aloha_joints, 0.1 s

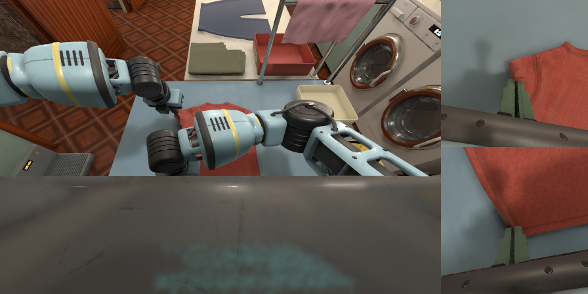R joints 92 -6 -94 101 68 -93 107, 295 112 832, 0 -1 -100, 1 -100 1, 3. L joints 118 39 -110 105 68 -63 69, 551 177 876, 34 -4 -94, -9 -100 1, 3. Torso joints 428. Base. Head 0 63. Camera 165 0 1317, 45 0 -89, 0 -100 0
[2.054, 0.680, -1.925, 1.835, 1.188, -1.093, 1.198, 0.02, 1.614, -0.103, -1.643, 1.768, 1.195, -1.621, 1.867, 0.03, 0.428, 0.000, 0.000, 0.000, -0.001, 1.101]

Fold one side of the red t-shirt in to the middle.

[2.054, 0.680, -1.925, 1.835, 1.188, -1.093, 1.197, 0.01, 1.613, -0.106, -1.644, 1.767, 1.195, -1.622, 1.869, 0.00, 0.428, 0.000, 0.000, 0.000, -0.001, 1.101]
